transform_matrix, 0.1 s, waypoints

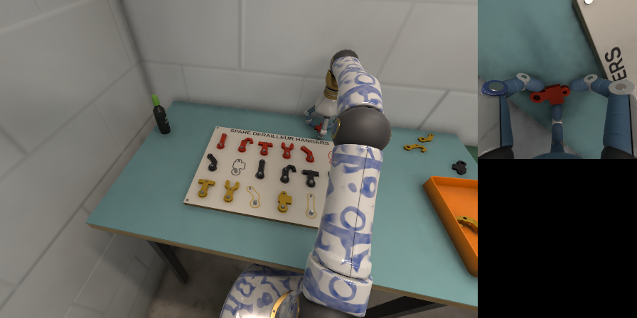R 641 -156 980, 0 0 -100, -25 97 0, 46, tips 0 -31 132, 26 15 132, -27 15 132. Base. Camera 19 151 1509, 67 0 -74, -1 -100 0
matrix: -0.967 -0.253 0.000 0.641 -0.253 0.967 0.000 -0.156 0.000 0.000 -1.000 0.980; gripper: 0.046; thumb: 0.000 -0.031 0.132; index: 0.026 0.015 0.132; middle: -0.027 0.015 0.132
base: 0.000 0.000 0.000

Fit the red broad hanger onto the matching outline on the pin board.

matrix: -0.968 -0.251 -0.004 0.640 -0.251 0.968 0.006 -0.157 0.002 0.007 -1.000 0.980; gripper: 0.037; thumb: 0.000 -0.027 0.132; index: 0.022 0.013 0.132; middle: -0.023 0.013 0.132
base: 0.000 -0.001 0.000
